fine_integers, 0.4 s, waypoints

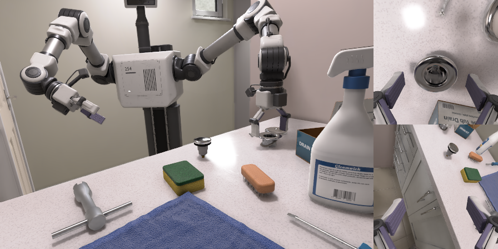R 605 69 125, -9 84 -54, 78 40 49, 96. L 490 565 39, 0 0 -100, -57 82 0, 96. Camera 1187 478 262, -94 -23 -26, -22 97 -6
60488,6892,12479,-9914,-21872,-11294,9600,48994,56541,3944,9331,-29991,-56,9600

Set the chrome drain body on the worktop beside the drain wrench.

60467,6833,12498,-9911,-21864,-11289,9600,48964,56499,2871,9325,-29985,-49,9600
